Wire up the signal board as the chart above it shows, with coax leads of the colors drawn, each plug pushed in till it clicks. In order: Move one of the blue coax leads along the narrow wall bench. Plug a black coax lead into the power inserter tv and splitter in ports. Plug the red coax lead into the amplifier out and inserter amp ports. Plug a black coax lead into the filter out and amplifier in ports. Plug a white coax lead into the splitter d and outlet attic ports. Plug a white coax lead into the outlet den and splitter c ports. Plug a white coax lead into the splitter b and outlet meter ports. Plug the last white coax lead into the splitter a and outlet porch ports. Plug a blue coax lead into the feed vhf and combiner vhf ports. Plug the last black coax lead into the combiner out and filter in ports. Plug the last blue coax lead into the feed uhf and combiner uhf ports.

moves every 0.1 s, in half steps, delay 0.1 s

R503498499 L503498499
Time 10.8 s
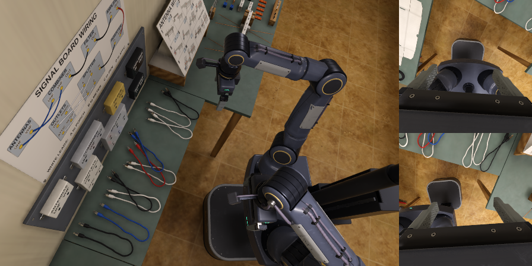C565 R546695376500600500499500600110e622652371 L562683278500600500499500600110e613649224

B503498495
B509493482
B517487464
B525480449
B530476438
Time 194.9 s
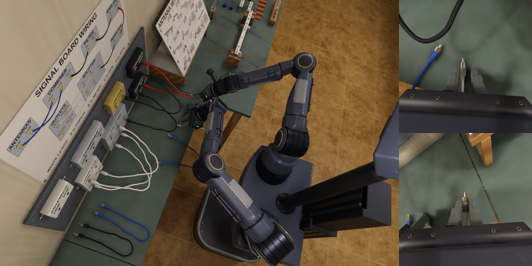C565 R536782425438578512554531578013e645709429 L521789391443582503504500600022e541719315

L492522494
L495518496500498500500
L497512496
hold
hold
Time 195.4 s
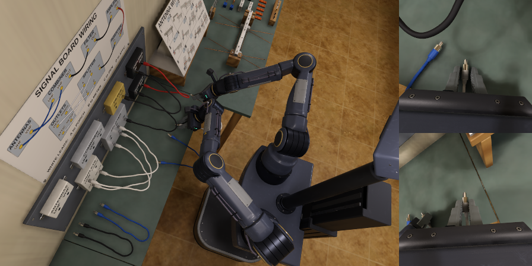C565 R536782425438578512554531578013e645709429 L519794390443582501501500600022e542721316

hold
L501498498500500500479
hold
hold
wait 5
R510498494 L510486494
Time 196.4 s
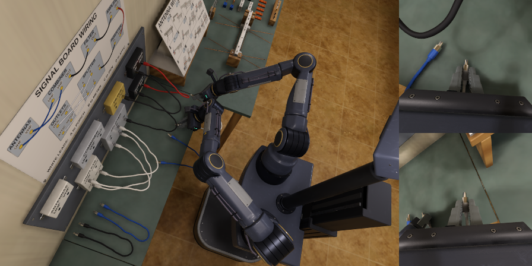C565 R536782425438578512554531578013e645709429 L519794390443582501501500600013e542721316

R518496491 L520476492
R521488488501498498500 L523466489502500501500
R521476484503496499500 L523460484502502501500e491476487
R519458474504496497500 L518442476502506501500e482464473
R516440461506494496500 L517430464504506502500e476452462
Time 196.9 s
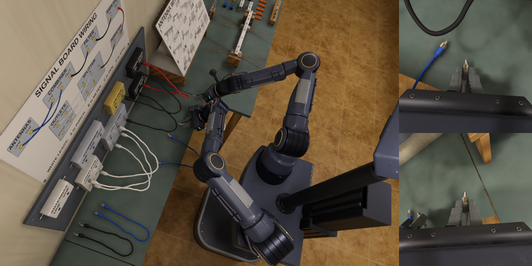C565 R540780423439578512553530579013e648706427 L523787388442582502502499600013e541717314

R508430446508492497500 L511420450504508500500
R500424431508492497500 L506416436504508500500
R486430418509492495500e468444478 L494422424504508500500
R475440413509492495500e451456486 L484434419504508500500
R464452409509492495500e434464490 L470446415504510500500
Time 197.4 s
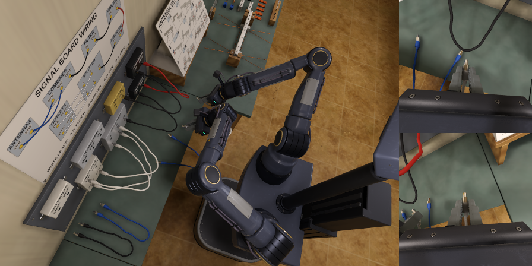C565 R540761406440579514548522585012e643688420 L525766373442581511510494599013e531698293

R454458407508492497500e416470491 L461454410504510500500
R448470410508492497500e403482493 L454464411504508500500
R442474412508492497500e393492493 L448468415504506500500
R433480412507492499500e383502490 L438474417504508500500
R430484415507492499500e380508482 L434480420504508500500e491492389
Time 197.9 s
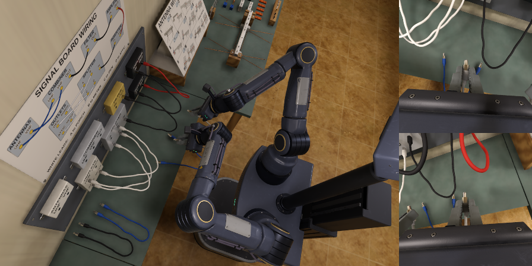C565 R528753385442580515544514589012e624683418 L515756352443580518518490598013e525690269

R424486419507494499500e379516475 L428482423504506502500e498496394
R419488423507494499500e382520468 L426484427504506502500e503500402
R417490429505494498500e388522460 L421484433504506500500
R415490432505494498500e396524454 L418486436503506499500
R411492437506494501500e403526449 L413488440503506499500
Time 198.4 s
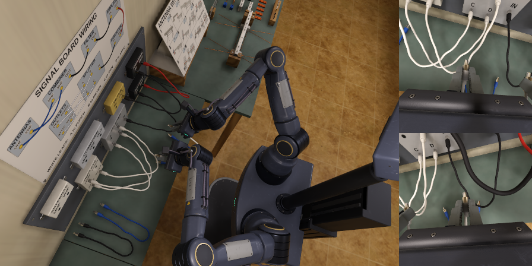C565 R507750364442580517539508592012e593687411 L495752333444579525524487596013e525689242

R408492442506494501500e410528443 L412488447504506502500
R403492449504496500500e416530440 L407488453504504502500
R403492458504496500500e424532437 L406488459504504502500
R401494466504496500500e431534436 L405490467503504499500
R402496473504496502500e438534435 L407494477502504501500
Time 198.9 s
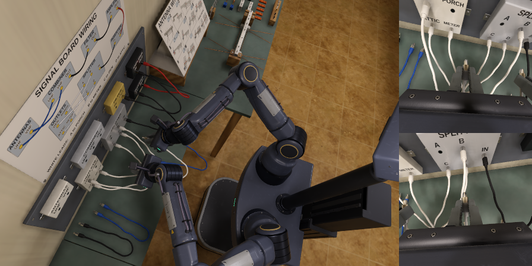C565 R482748350443580519535503594012e570694395 L471749319446579530529484594013e526693228

R416500486504496502500e451532445 L418498490502504501500
R430502497 L435500497
R451502505501498503500 L455502505
R470502508 L472502507501500503500
R488500507 L488502506
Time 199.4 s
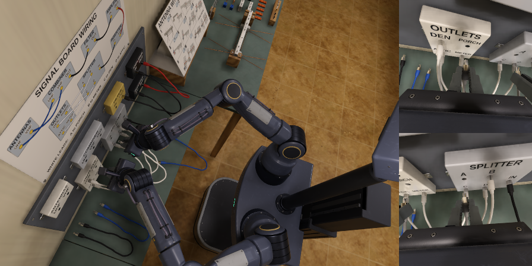C565 R460749346443580519532500595012e557702381 L450749317447578532531483593013e521701231

hold
hold
hold
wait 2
L504496502
R504498502 L503496504
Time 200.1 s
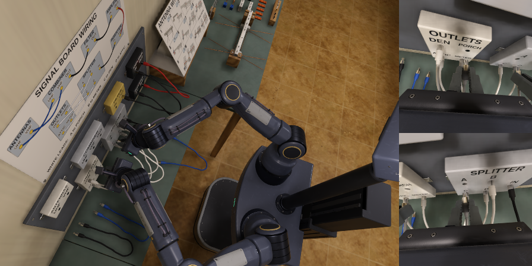C565 R459749347442579519532500595012e557702381 L449750317446578533531483593013e521702231

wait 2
R502498501
hold
R502498501 L500498500
R496498503 L496498503499502497500
R494498504 L492498503
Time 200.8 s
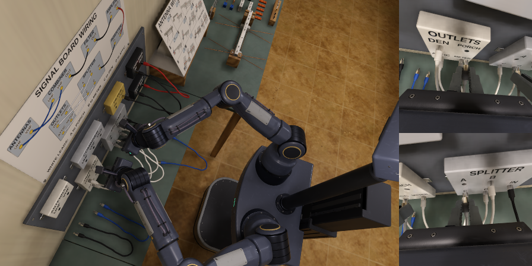C565 R459749347442579519532500595012e557702381 L449749317446578533531483593013e521702231

R494500504 L492498503500500496500
R494498504 L494498504499500497500
R494498504 L493496505
R492498503 L491498505
R491498505 L490498502
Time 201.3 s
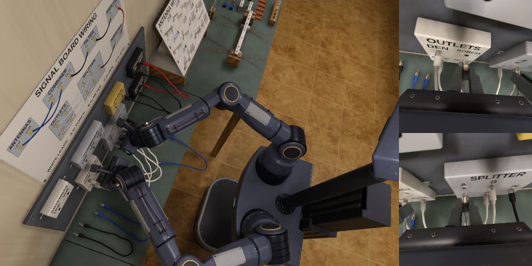C565 R456749348442579519532500595012e556703379 L446749318449579532532482593013e520703234

R491498505 L492498503
R491498505 L491496505
R492498503 L491498505
R491496505502500501500 L491498505
R489496504 L489496504
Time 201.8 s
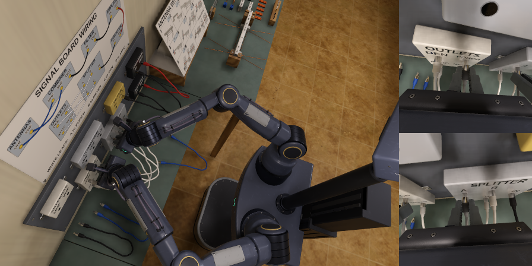C565 R454749349443580519532500595012e555704377 L443749319449580532532482593013e519704237

R487498505 L487496505
R486498506 L486496506
R483498507 L484496506
R481498507 L481496507
hold
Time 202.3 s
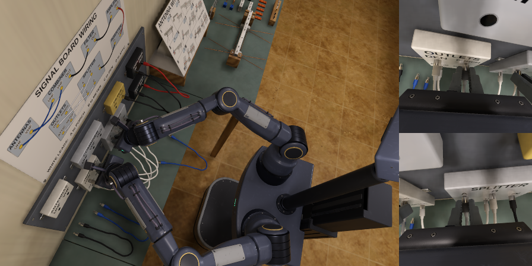C565 R452749349444580520533499595012e554705375 L441749320450580532532483593013e518705239

R494496504499500502500 L495496502501500503500e497508501
R499496502 L500496500502500501500
R503496499499500502500 L503496499500500500500
R505496498498500499500 L505496498500500500500
L505496498500500500500
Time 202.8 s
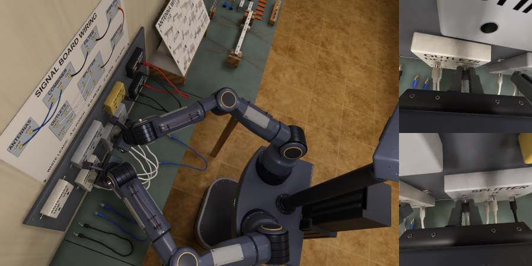C565 R452749349444581520533500594012e554705375 L441749320451581532532483593013e518706239

hold
hold
hold
R504496500500500500511 L505496498500500500511
hold
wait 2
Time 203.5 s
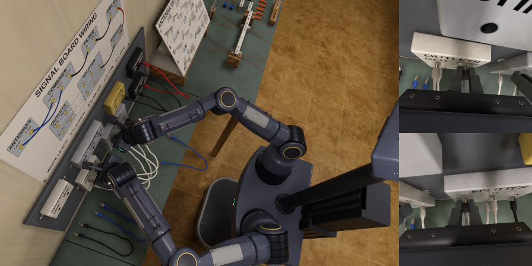C565 R452749349445581519533500594012e554705375 L441749320451581532532482593013e518705238

hold
hold
hold
R507494499 L506492501
R515482496 L513482495
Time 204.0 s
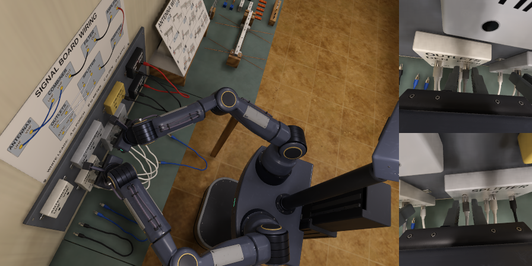C565 R452749349445581519533500594023e554705375 L442749319451581532532482593024e518705238

R523474493e508490511 L520474490
R529472492e509490513 L525472485498500499500
R538476490 L537476482496500500500
R552482485 L552482479495500502500
R569484480 L568484473492500503500e526468459
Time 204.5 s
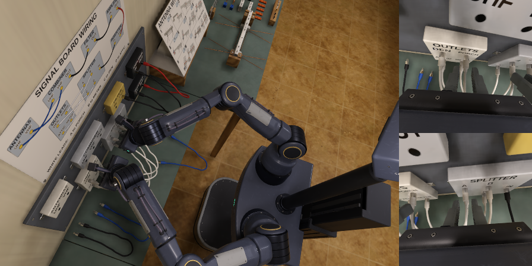C565 R461743346445581519533500594023e558699380 L450743315451582530532485594024e522698232

R584486474 L582486468489500504500e532462457
R590488475499498497500 L589488467487500505500e536456462
R594490476 L593490469486500506500e540452468
R585492481 L582494473487500505500e536458475
R569494482 L568494475489500504500e531468482
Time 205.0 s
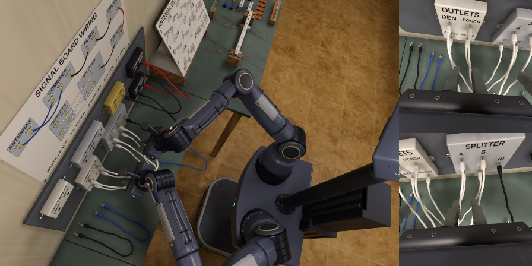C565 R483740340445582519532500595023e567690388 L472740307446582521532497595024e532686222

R549496486 L549494481
R533498491 L533496487497500501500
R520496496 L519498493498500499500
R510498498
L504498502
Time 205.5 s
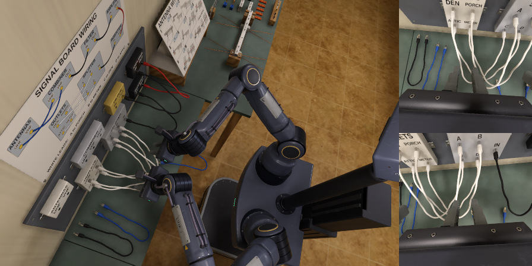C565 R491740338445582518532500595023e570687389 L480740304446582519532500595024e537683219

hold
hold
B502503500
B508512500
B515524500
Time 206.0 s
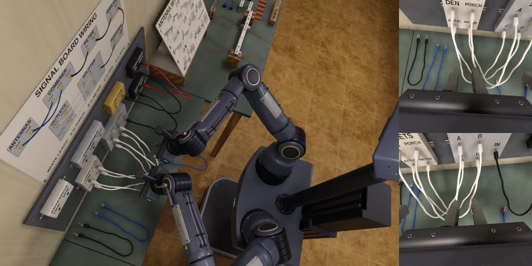C565 R491740337445582518532500595023e570687389 L479739304446582518532500595024e536683219

B522535500
B528543500
B533549500
B534552500
B533552500
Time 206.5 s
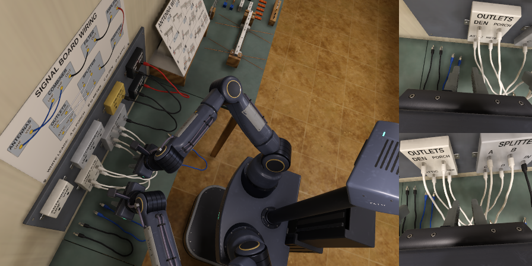C565 R470740321446582518532500595023e552687375 L459740288446582519532500595024e518683205

B532549500
B528542500
L504498502 B522534500
B515524500
B508513500
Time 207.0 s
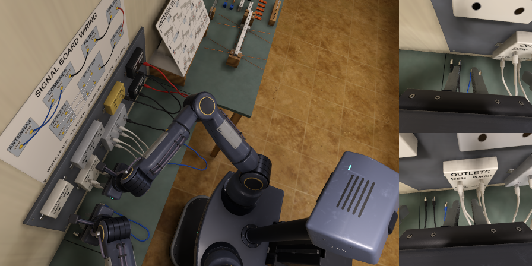C565 R449740305446582518532500595023e530687358 L438740271446582519532500595024e496682188

hold
hold
hold
hold
hold
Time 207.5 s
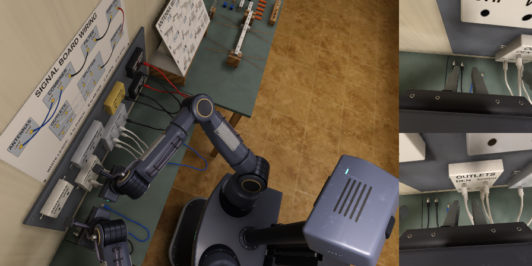C565 R448740303446582518532500595023e527687355 L437740270446582519532500595024e493682185

hold
hold
R512506497 L503506499
R524514492497500501500 L503516499500502500500
R537520482495500502500 L503524495500504500500
R548526474492502503500 L503530490500506500500
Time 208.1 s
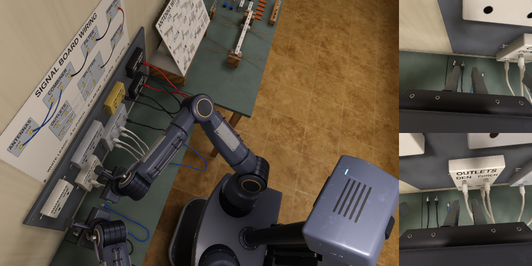C565 R451742302445582517532501595023e528687356 L436742270446582519533500594024e493684184

R559536464492502503500e501504507 L502540486500506500500
R567546463492502503500e497510505 L502550486500506500500
R569558467489502504500e495514506 L504562495499506502500
R568568475489502504500e492518507 L510572507499506502500
R563574484492502503500e488524507 L514578522500506500500e465544512
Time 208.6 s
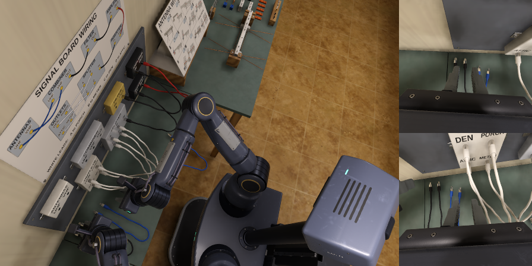C565 R467754293443581512534510594023e527689358 L437756267447582522538500592024e490689182

R560580491493500501500 L517582533500506500500e459552520
R555580500495500502500 L518580537500504500500e458554531
R550574506495502502500 L518574540502504501500e461552535
R540562508 L516564536e466548533
R532550507497500501500 L512552530500502500500
